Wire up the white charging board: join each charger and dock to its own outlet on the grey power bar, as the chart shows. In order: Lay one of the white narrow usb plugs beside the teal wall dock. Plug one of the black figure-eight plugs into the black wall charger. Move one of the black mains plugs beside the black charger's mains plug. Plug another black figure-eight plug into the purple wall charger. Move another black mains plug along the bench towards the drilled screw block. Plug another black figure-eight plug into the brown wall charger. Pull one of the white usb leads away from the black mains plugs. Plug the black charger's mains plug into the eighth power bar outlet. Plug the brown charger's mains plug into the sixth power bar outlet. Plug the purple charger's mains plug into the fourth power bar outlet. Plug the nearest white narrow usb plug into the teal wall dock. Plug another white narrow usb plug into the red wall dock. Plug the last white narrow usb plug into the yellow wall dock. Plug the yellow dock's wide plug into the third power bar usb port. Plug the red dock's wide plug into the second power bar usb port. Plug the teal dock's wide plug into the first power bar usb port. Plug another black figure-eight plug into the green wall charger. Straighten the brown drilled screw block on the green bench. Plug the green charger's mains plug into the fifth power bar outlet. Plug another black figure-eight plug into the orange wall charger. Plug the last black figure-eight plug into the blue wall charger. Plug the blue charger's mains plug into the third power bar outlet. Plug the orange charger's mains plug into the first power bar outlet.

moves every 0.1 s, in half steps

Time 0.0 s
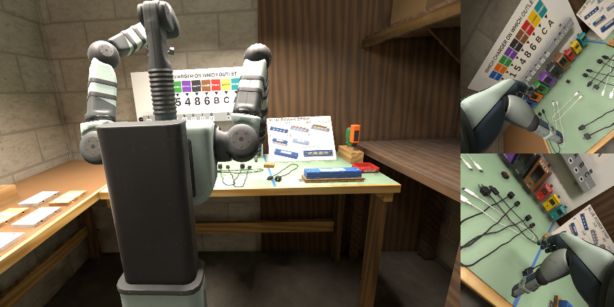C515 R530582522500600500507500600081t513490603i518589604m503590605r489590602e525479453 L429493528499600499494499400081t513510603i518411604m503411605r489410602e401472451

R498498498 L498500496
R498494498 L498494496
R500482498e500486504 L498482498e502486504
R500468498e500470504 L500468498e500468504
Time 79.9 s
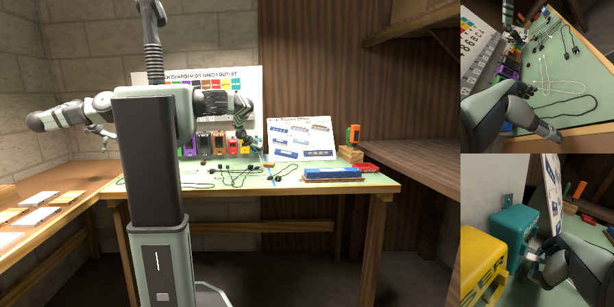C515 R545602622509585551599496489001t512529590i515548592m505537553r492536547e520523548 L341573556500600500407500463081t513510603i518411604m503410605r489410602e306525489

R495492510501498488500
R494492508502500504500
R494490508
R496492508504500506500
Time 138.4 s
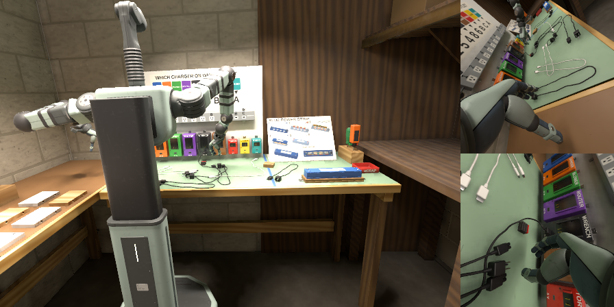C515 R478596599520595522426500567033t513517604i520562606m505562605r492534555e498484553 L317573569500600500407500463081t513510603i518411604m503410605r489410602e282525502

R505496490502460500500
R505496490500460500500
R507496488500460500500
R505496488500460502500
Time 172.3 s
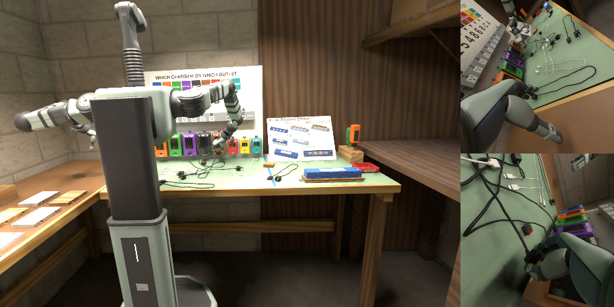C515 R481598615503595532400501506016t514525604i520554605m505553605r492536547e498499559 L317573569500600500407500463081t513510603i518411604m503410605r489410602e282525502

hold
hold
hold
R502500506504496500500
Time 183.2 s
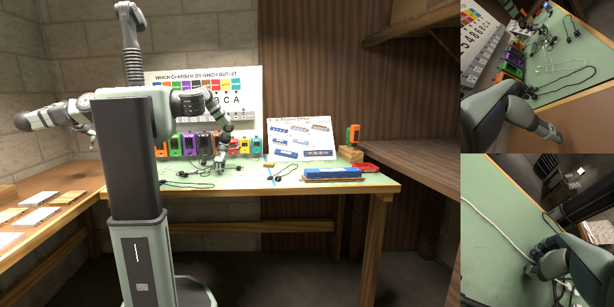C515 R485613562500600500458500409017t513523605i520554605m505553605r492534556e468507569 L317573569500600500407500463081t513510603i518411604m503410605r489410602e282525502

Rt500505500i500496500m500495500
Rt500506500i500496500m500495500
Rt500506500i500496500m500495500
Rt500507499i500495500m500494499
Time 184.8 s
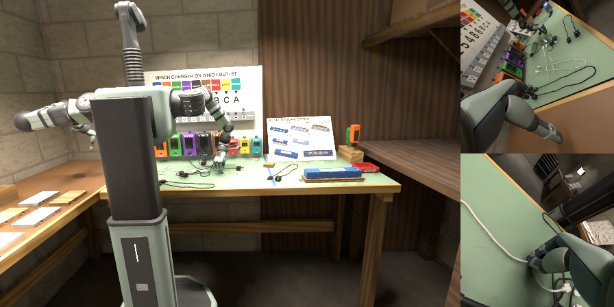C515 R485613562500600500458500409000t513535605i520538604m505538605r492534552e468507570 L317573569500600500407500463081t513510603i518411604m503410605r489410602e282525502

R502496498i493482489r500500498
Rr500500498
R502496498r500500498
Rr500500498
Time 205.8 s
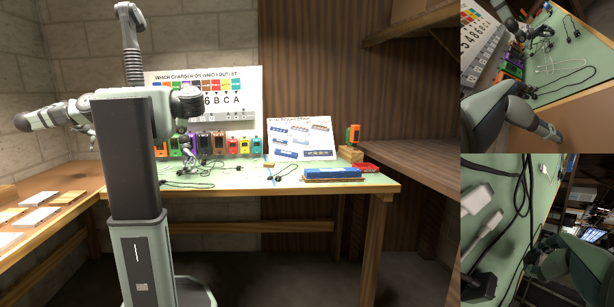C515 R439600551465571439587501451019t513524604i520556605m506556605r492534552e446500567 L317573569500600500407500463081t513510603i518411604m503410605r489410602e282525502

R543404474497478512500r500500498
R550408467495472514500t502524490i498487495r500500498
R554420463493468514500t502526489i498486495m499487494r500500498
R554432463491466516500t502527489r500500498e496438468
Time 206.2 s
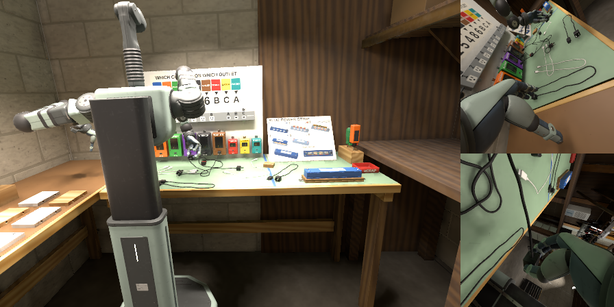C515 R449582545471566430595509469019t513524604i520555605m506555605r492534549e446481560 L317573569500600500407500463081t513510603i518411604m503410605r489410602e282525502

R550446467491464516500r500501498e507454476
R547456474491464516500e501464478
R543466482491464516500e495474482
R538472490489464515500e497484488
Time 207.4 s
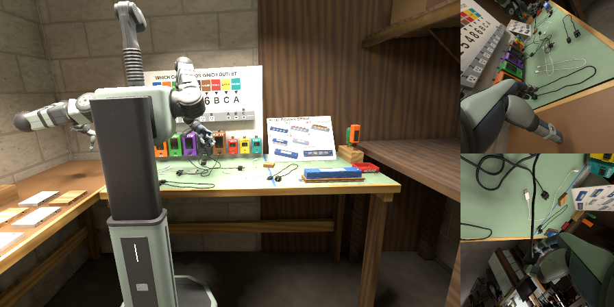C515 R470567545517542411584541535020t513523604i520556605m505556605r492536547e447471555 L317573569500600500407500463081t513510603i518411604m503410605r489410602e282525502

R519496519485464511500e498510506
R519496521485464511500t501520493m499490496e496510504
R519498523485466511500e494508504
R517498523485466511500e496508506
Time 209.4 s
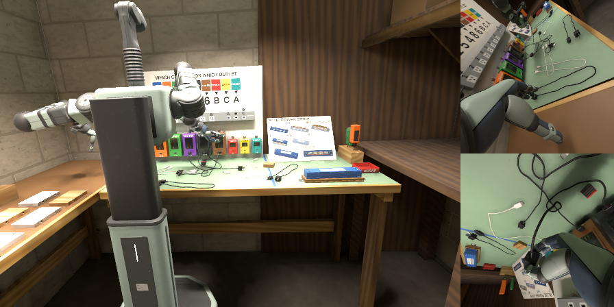C515 R485565575595509472507586550020t513524604i520556605m505556605r492536547e445476558 L317573569500600500407500463081t513510603i518411604m503410605r489410602e282525502

R501490528482464499500e514500503
R501488528482466497500e510496499
R500486530482466497500
R496484530482464495500
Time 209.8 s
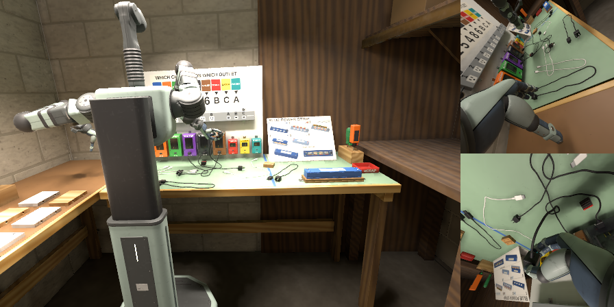C515 R485562583600505498496593536020t513524604i520556605m505556605r492536547e447475557 L317573569500600500407500463081t513510603i518411604m503410605r489410602e282525502

R490480531482464495500
R488478531482466495500
R482474533484466495500e508488494
R480472535484464493500e512488495
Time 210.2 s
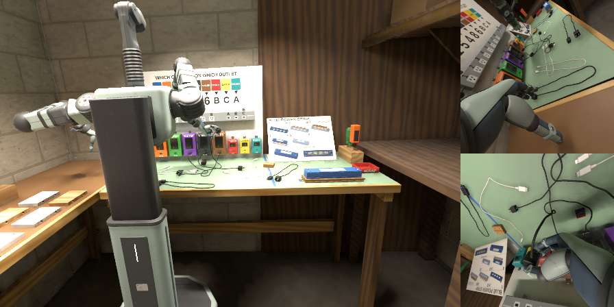C515 R482558590598502520493597524020t513524604i520556605m505556605r492536547e446472555 L317573569500600500407500463081t513510603i518411604m503410605r489410602e282525502

R474468537484464493500e501484490
R472466539484464491500e491482484
R468464544484464491500
R469464552486466491500t501519493i498489496m500490496
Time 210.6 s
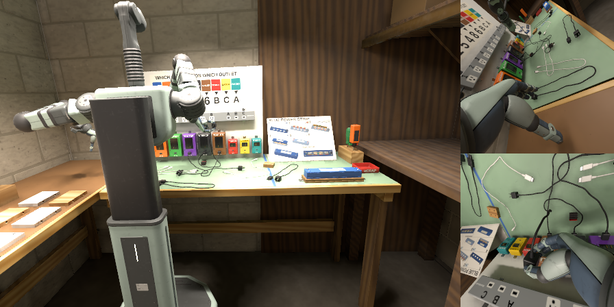C515 R475550601588500547495599509020t513524604i520556605m505556605r492536547e445468552 L317573569500600500407500463081t513510603i518411604m503410605r489410602e282525502

R473466563486468491500
R478470573488470491500
R488478571492478492500t502522492i499488496m500489495
R495488558496488496500t503526490i498486496m500487495
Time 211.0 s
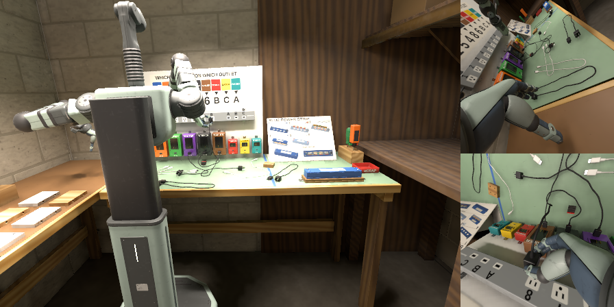C515 R470545616579499562500600501019t512523604i520555605m505556605r492536547e444467551 L317573569500600500407500463081t513510603i518411604m503410605r489410602e282525502

R500494532498494498500t503525491m500488495
Rt502521492i498488496m499490496
hold
R502498496t502520493i499489496
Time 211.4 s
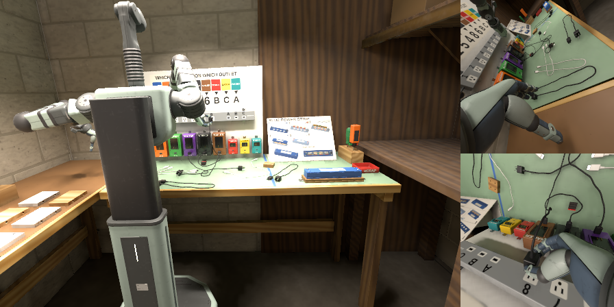C515 R470544619578499563501600500019t512523604i519555605m505556605r492536547e443469552 L317573569500600500407500463081t513510603i518411604m503410605r489410602e282525502

R502498500500500502500
R502498508
R503498514498502502500t502521493
R503496516498504502500
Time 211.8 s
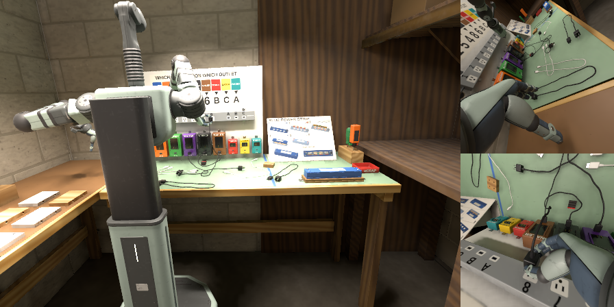C515 R470544622578501562500600499020t512523604i519556605m505556605r492536547e444469552 L317573569500600500407500463081t513510603i518411604m503410605r489410602e282525502

R503494516
R503496514500502502500
R503498510
R504500506
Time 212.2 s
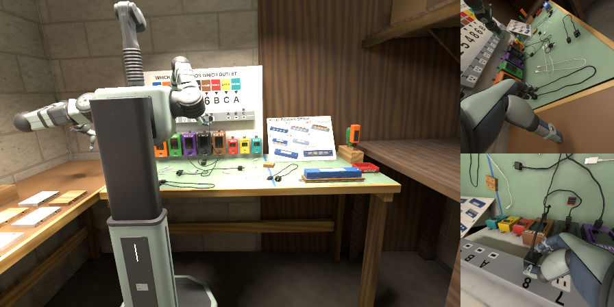C515 R470543625579502561499600499019t512523604i519556605m505556605r492536547e444471553 L317573569500600500407500463081t513510603i518411604m503410605r489410602e282525502

R504502502
R506502500
R504502500
R504500504
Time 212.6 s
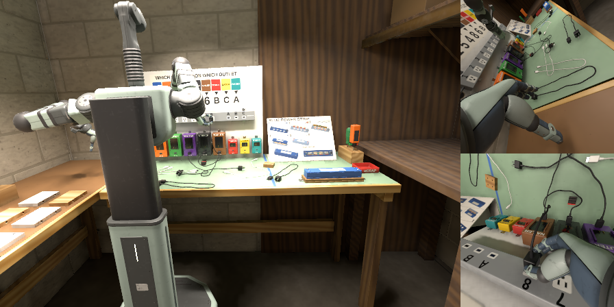C515 R470544625579502561499600499019t512523604i519556605m505555605r492536547e444471554 L317573569500600500407500463081t513510603i518411604m503410605r489410602e282525502

R502498508
R502496506
Rt502525490i499487496m500488495
Rt503528488i499485495m500486494
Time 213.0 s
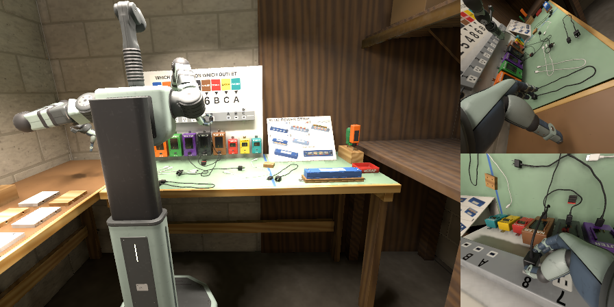C515 R470544626579502561499600499019t512524604i519556605m506556605r492536547e444472554 L317573569500600500407500463081t513510603i518411604m503410605r489410602e282525502

Rt503531486i499483494m499484493
R502498500
R502498504
R504498508t503529487m499485493
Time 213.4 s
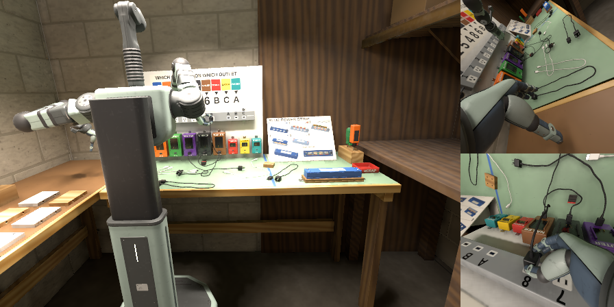C515 R470544627579502561498600499019t512524604i520555605m505556605r492536547e443472554 L317573569500600500407500463081t513510603i518411604m503410605r489410602e282525502

R505496512
R505496514t503527489i497485495m500486494
R505496514t502526489
Ri498485495
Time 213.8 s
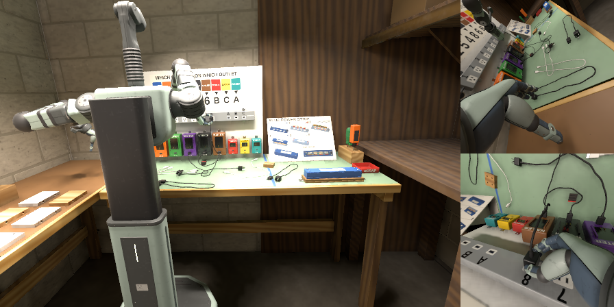C515 R470544628579502561498600498019t513524604i519556605m506556605r492536547e443473555 L317573569500600500407500463081t513510603i518411604m503410605r489410602e282525502

Rt502525490m499487495
hold
Rt501520493i498489496m499490496
R504498502t500507498i499496499m499496499
R502500500t499500500i499500500m499500500
R502500500t500499500i500501500m500501500
R502500496
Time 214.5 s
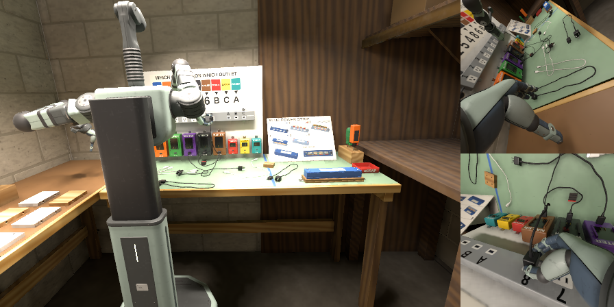C515 R470544628579502561499600499022t513522604i520557605m506557605r492536547e443473555 L317573569500600500407500463081t513510603i518411604m503410605r489410602e282525502

R503500484t500500499i500501500m501501500
R504500470502498500500t500498500i500502500m500502500e512486493
R506498460t500498500
R506498460502498500500
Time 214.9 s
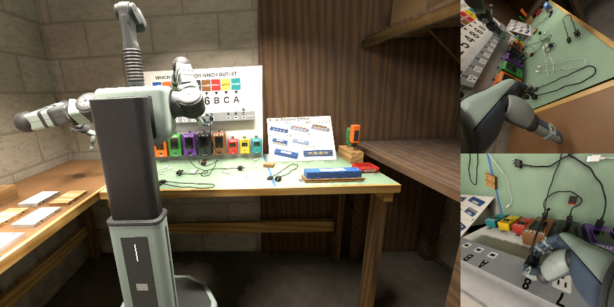C515 R470544625578501562499600500025t513521604i520559605m507559605r492536547e445470554 L317573569500600500407500463081t513510603i518411604m503410605r489410602e282525502

R505498474i500499500r500499502
Ri500499500r500499504
Ri500500501m499500500r500499505
Ri500501500r500499505
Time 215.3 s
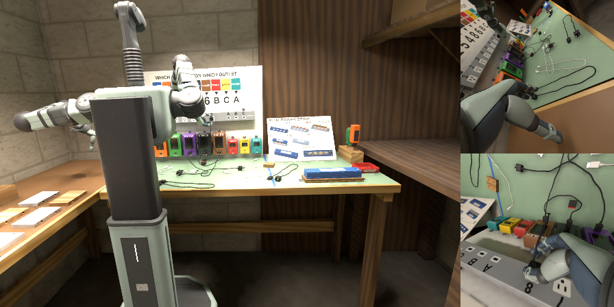C515 R471544621578501563499600500027t513520604i520559605m506560605r492535550e445469552 L317573569500600500407500463081t513510603i518411604m503410605r489410602e282525502

R502500498i500499500m499499500r500499505
R502500496500498498500t500504500i500495499m500495500
Ri500495500
R502500498500500498500i500495500m500495500
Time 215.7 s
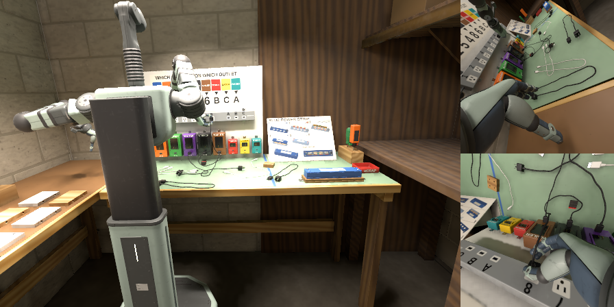C515 R471544621577500563500600500021t513522604i520555605m506556605r492534555e445469552 L317573569500600500407500463081t513510603i518411604m503410605r489410602e282525502

Rt499503500i500496500m500495500
Ri500495500m500495500
Rt500503500i500495500m500495500
R504498502t500503500i500496500m500496500
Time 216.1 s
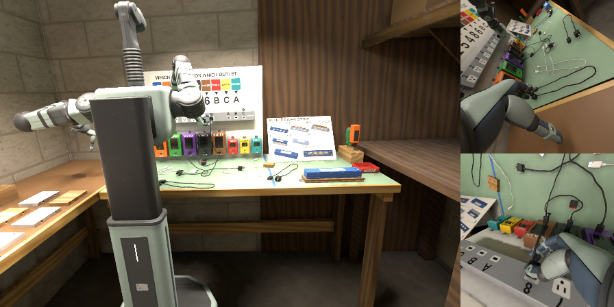C515 R471544621578500563500600500013t512525604i520550605m506550605r492534555e445469553 L317573569500600500407500463081t513510603i518411604m503410605r489410602e282525502

R504498508t500503500
R503498512t500503500
R503496518t500503500
R503496524t500503500
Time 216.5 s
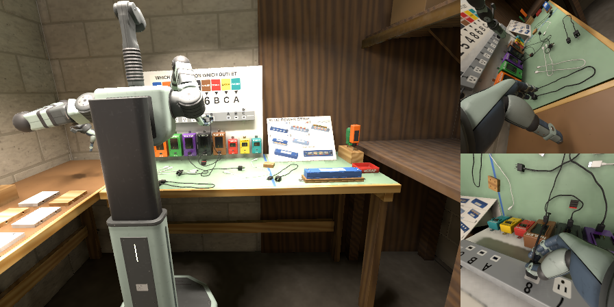C515 R471544622578500562500600499007t513528604i520548605m506548604r492534555e444470553 L317573569500600500407500463081t513510603i518411604m503410605r489410602e282525502

R505496528t501506498i499496499m499497499
R506494530t502515494i498491497m498491497r500500498
R506490532t503523489i498487495m498487495
R506492530t503522489i498489495m498486495r500500497
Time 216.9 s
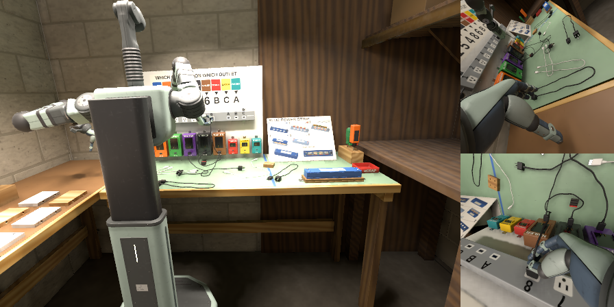C515 R471544624578501562500600498000t513534602i519542603m506548603r492534554e444472554 L317573568500600500407500463081t513510603i518411604m503410605r489410602e282525502

Rt503522489m498486495
R503494526504498500500t503521490r500500498
R503494528t503519491i498494497m499487495r500500498
Rt503517492m500488496r500500498
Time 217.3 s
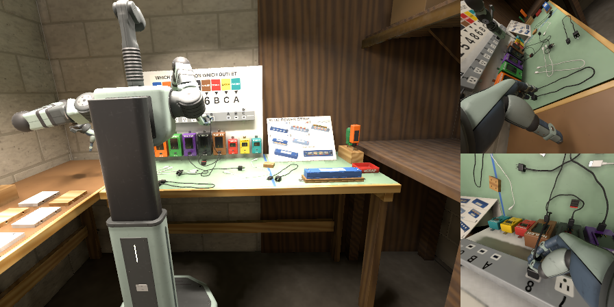C515 R472544623578501562500600498000t512535602i518540603m504548603r492534551e444472554 L317573568500600501407500463081t513510603i518411604m503410605r489410602e282525502

Rt503516493i499496498m500489497r500500498
Rt502515494m499490498r500500498
Rt503514494i500496499r500501498
R503496526t502513495i500497499m500491498
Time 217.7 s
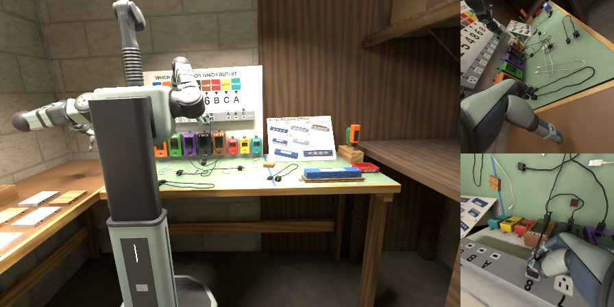C515 R471544624578501562500600498000t513535603i518540603m506548603r492534549e444472554 L317573568500600500407500463081t513510603i518411604m503410605r489410602e282525502

R503498512t501505498i501503501m499497500r500500501
R504502498t500491501i502515502m499508502r500499504
R504502496t500481502i502521502m500515502r500500506
R500500496t500480501i501520501m500518502r500499505
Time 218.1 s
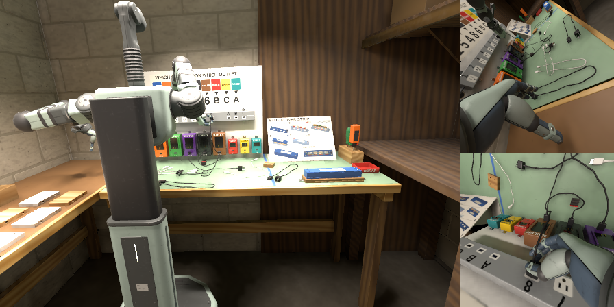C515 R471544624578500563500600499011t513528604i520552605m505550603r492534552e444470554 L317573569500600500407500463081t513510603i518411604m503410605r489410602e282525502

R489498487m500519502r500500504e504502502
R481496473t500494500m499510501r500500502e508500502
R472488461m500501500e498490492
R468474460e487480481
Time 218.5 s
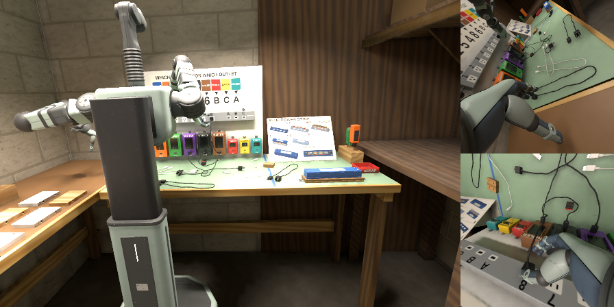C515 R466543618578500563500600500039t513514604i520564605m505567605r492534556e445469553 L317573569500600500407500463081t513510603i518411604m503410605r489410602e282525502

R472460463
R481452473
R493466484m500499500
hold
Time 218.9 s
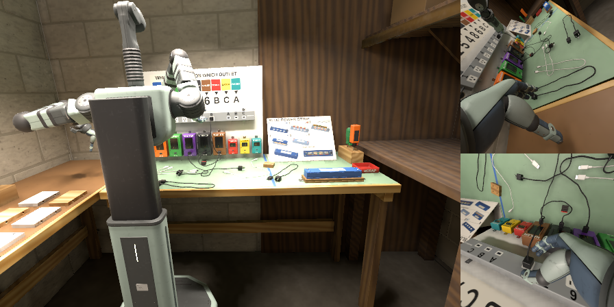C515 R462535614578500563500600500038t513514604i520564605m506565605r492534556e444463547 L317573569500600500407500463081t513510603i518411604m503410605r489410602e282525502

R504498498
hold
R504498492
R512496459504504504500
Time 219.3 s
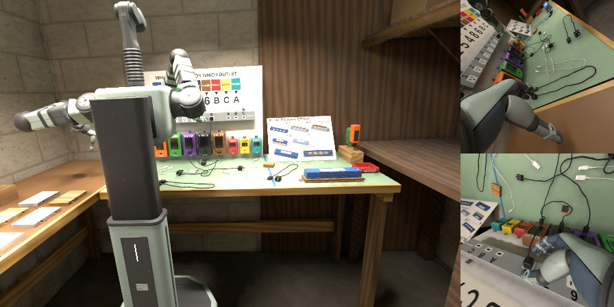C515 R463535613578500563500600500038t513514604i520564605m506565605r492534556e444463547 L317573569500600500407500463081t513510603i518411604m503410605r489410602e282525502

R522494429508508508500
R540500420515516513500
R558510429521522519500
R565518447523524523500
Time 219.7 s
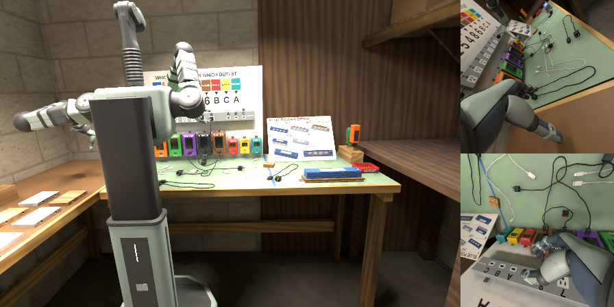C515 R472536598585501553490599513038t513514604i520564605m506565605r492534556e451457542 L317573569500600500407500463081t513510603i518411604m503410605r489410602e282525502

R564522461523524523500e556496503
R560526469521524523500
R559530473521524523500
R553532475523522523500
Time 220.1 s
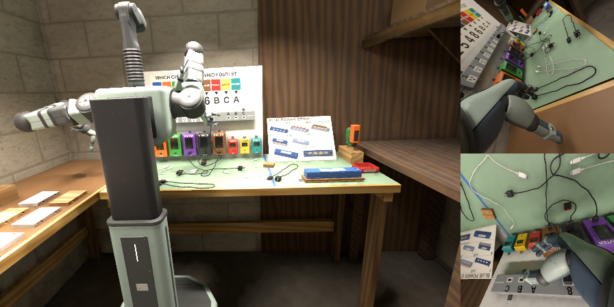C515 R484542592592509539478593531038t513514604i520564605m506565605r492534556e462457543 L317573569500600500407500463081t513510603i518411604m503410605r489410602e282525502

R551534479523522523500
R549536483521524523500
R547538488519524523500
R546540490521522523500
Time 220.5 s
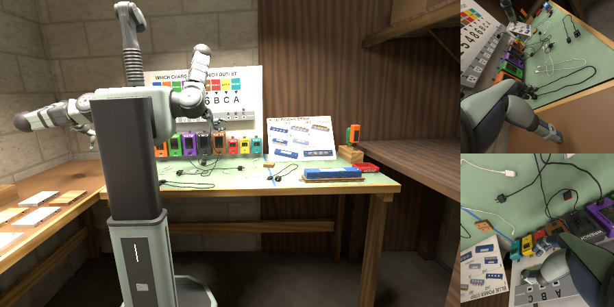C515 R494551588595519526470582549038t513514604i520564605m506565605r492534556e471460546 L317573569500600500407500463081t513510603i518411604m503410605r489410602e282525502

R544540492521522523500
R544540492521522525500
R542540494519524525500
R540542494519524525500
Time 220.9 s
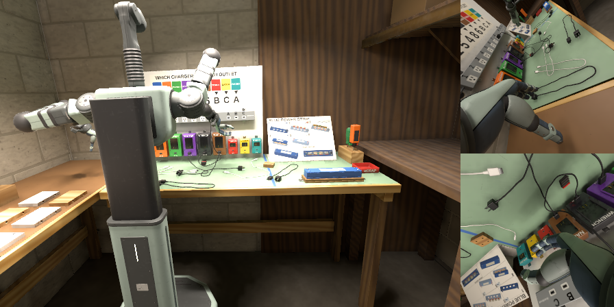C515 R501558587594531515467570563038t513514604i520564605m506565605r492534556e482464547 L317573569500600500407500463081t513510603i518411604m503410605r489410602e282525502

R540544494519522525500e564532501
R536542494519522525500
R536540492519522525500
R530538490519522527500
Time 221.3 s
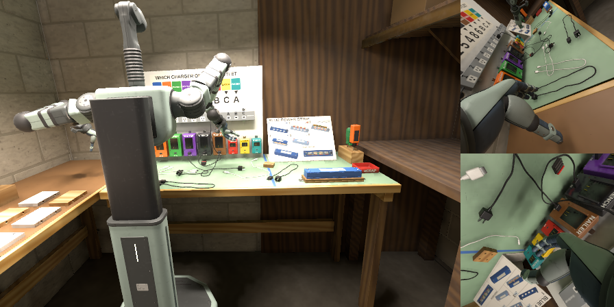C515 R509568586589546505468554578038t513514604i520564605m506565605r492534556e494470546 L317573569500600500407500463081t513510603i518411604m503410605r489410602e282525502

R527536489519522527500
R523534487519524527500
R519534485517524527500
R515532483517522527500
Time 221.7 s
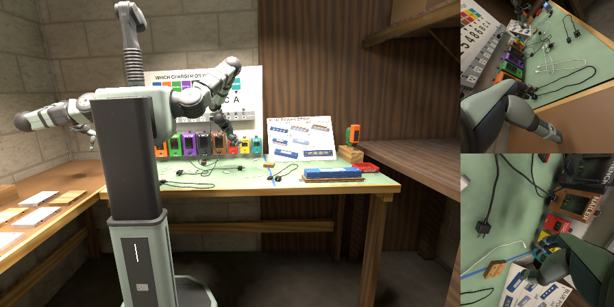C515 R513577583577564497474535590038t513514604i520564605m506565605r492534556e506475542 L317573569500600500407500463081t513510603i518411604m503410605r489410602e282525502

R511528481517522525500
R507526478517522527500
R503524476515522527500e550530459
R497520474515524527500
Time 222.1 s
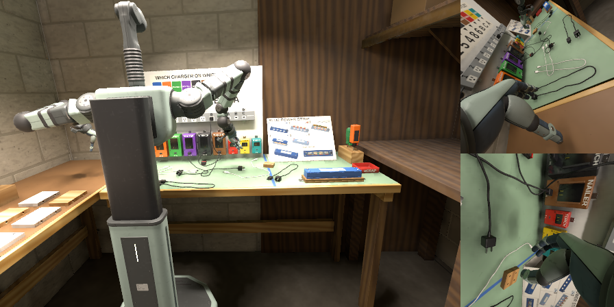C515 R514582579565576495482522596038t513514604i520564605m506565605r492534556e516481534 L317573569500600500407500463081t513510603i518411604m503410605r489410602e282525502

R490518470515524527500
R486520469515522527500
R486524469516522529500
R488532469516524529500
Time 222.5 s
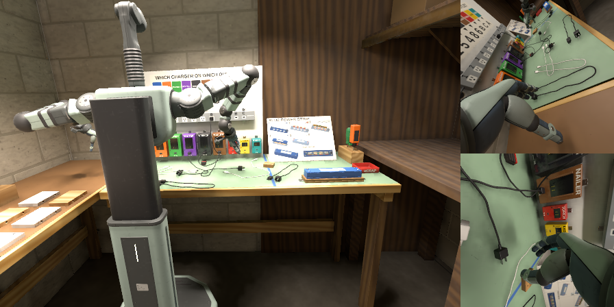C515 R510588573545589495498507600038t513514604i520564605m506565605r492534556e524487526 L317573569500600500407500463081t513510603i518411604m503410605r489410602e282525502

R490542468513522527500
R495554472511518521500e539572450
R499558482509512516500e532572456
R501540488504506508500e517544475
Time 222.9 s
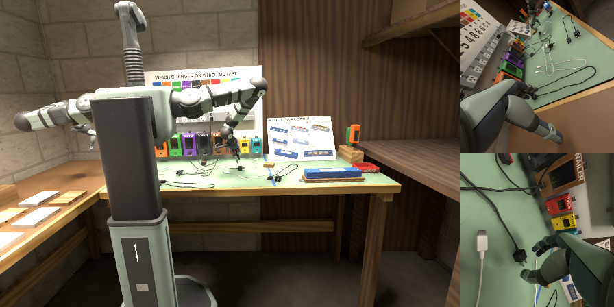C515 R509599568531595497509500600038t513514604i520564605m506565605r492534556e532500516 L317573569500600500407500463081t513510603i518411604m503410605r489410602e282525502

Re505516490
hold
hold
hold
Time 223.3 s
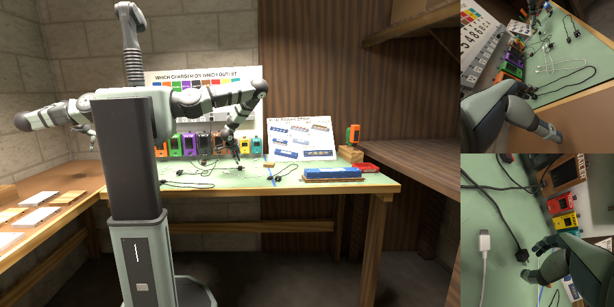C515 R509600568531595497509500600038t513514604i520564605m506565605r492534556e533502514 L317573569500600500407500463081t513510603i518411604m503410605r489410602e282525502

hold
R506506504497504488500
R507512510495508476500
R501516516494510470500
